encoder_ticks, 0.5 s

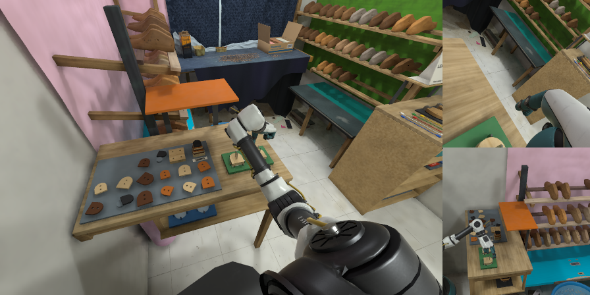R joints 24 27 92 -13 -101 64, 472 -499 105, 2 -6 -100, 24 -97 6, 96, tips 15 -12 123, 23 104 125, 6 105 125, -10 40 66, -22 39 59. Torso joints 457. Base. Head -31 44. Camera 62 -48 624, 62 -38 -69, -52 -85 0
2324,2351,3091,1899,899,2775,96,15,-12,123,23,104,125,6,105,125,-10,40,66,-22,39,59,457,0,0,2048,1690,2543

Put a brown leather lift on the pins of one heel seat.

2340,2310,3086,1855,890,2767,82,15,-2,124,24,91,125,6,95,125,-10,40,65,-21,39,59,457,0,0,2048,1690,2543
